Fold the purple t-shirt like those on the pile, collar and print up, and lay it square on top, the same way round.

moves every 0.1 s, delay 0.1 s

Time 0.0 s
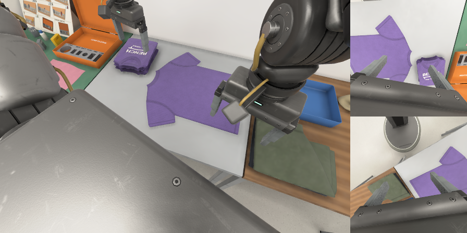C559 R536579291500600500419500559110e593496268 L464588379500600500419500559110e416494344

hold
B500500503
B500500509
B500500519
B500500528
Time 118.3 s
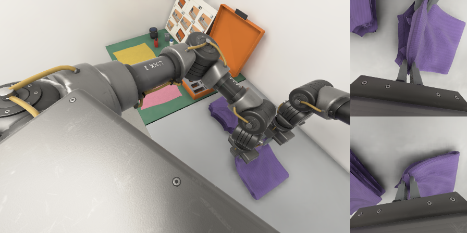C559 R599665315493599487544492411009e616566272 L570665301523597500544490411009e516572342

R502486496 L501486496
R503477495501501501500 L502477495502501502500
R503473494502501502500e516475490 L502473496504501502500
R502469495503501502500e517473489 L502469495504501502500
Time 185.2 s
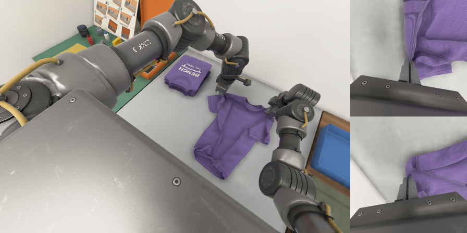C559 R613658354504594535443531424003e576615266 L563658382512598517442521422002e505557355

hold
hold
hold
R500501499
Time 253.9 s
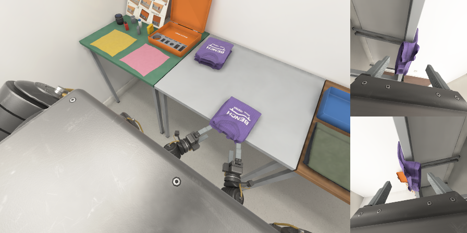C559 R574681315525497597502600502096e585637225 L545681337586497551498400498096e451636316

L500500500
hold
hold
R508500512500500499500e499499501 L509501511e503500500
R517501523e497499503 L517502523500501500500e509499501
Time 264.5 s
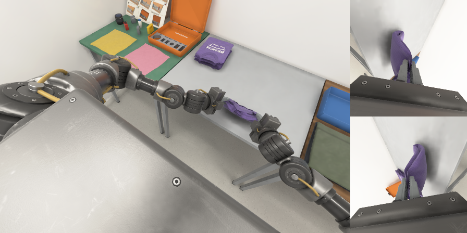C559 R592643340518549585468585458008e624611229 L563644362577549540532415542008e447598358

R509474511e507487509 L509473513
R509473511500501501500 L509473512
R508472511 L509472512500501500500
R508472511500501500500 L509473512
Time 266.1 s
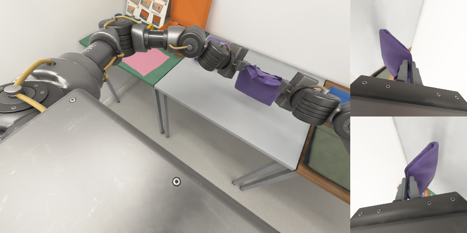C559 R602609353522549584466585459008e626598244 L574609376579550536534415541008e456574368

hold
hold
hold
hold
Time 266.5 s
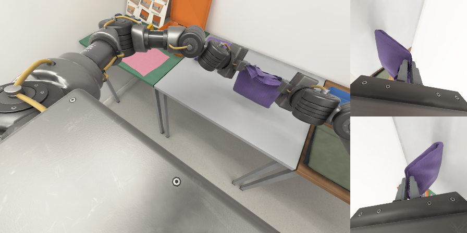C559 R602609353522549584466585459008e626598244 L574609376579550536534415541008e456574368

hold
hold
hold
hold
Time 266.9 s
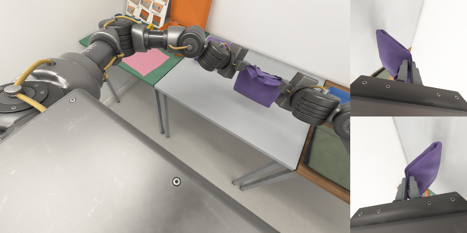C559 R602609353522549584466585459008e626598244 L574609376579550536534415541008e456574368

hold
hold
hold
hold
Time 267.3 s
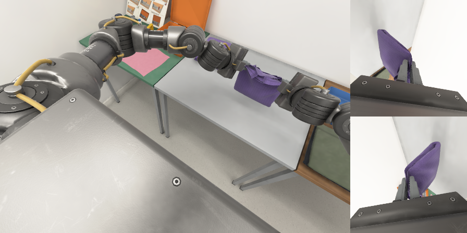C559 R602609353522549584466585459008e626598244 L574609376579550536534415541008e456574368

hold
hold
hold
hold
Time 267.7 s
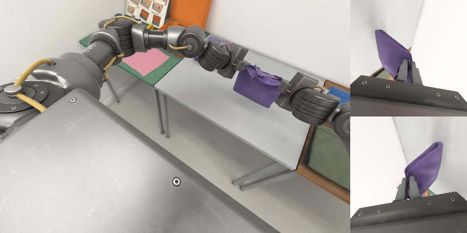C559 R602609353522549584466585459008e626598244 L574609376579550536534415541008e456574368

hold
hold
hold
hold
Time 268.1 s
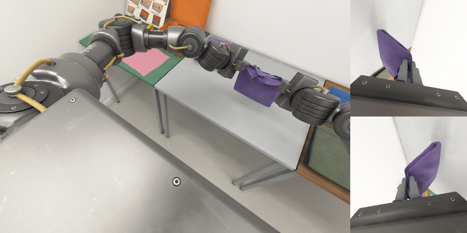C559 R602609353522549584466585459008e626598244 L574609376579550536534415541008e456574368

hold
hold
hold
B505500504
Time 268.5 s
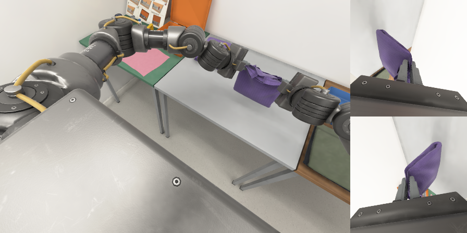C559 R602609353522549584466585459008e626598244 L574609376579550536534415541008e456574368

B515500512
B527501521
R501503505 L501503504 B537501529
B545501535
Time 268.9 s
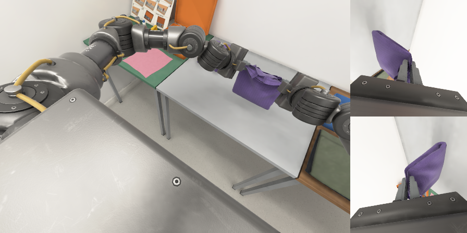C559 R602609354522549584466585460008e626598245 L574609377579549537534415541008e456574369

L500502503 B553502540
B559503547
L498499501 B564503550
R499501502 L499501503 B565503549
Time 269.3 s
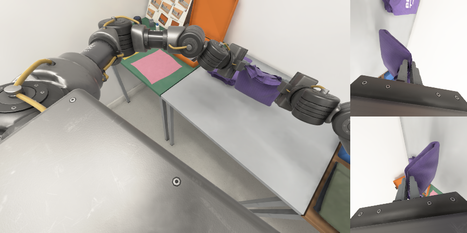C559 R602609354522549584466585459008e626598245 L574609377579550536534415541008e456574368

B567503551
B566503551
B562503548
B558503545
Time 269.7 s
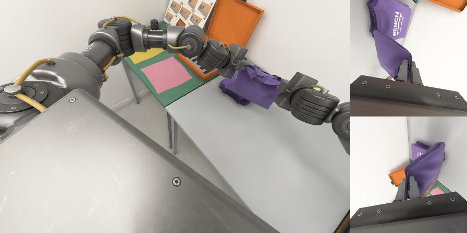C559 R601609353522549584466585459008e625598244 L574609377579550536534416541008e455574368

B549502538
B542502531
L500498497 B532501524
B523501517
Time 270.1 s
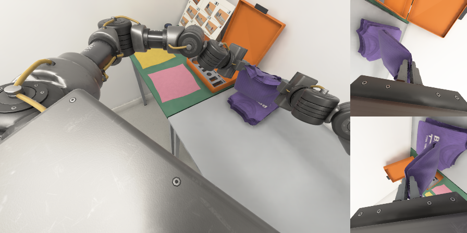C559 R601610353522549584466585459008e625598243 L574610376579550536535416541008e455574367

R500498496 L500498496 B512501508
hold
hold
hold
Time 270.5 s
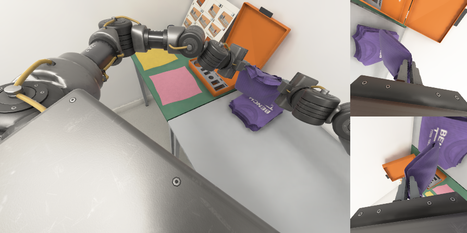C559 R602609353522549584466585459008e626598244 L574609376579550536534415541008e456574368

hold
hold
hold
L500499500
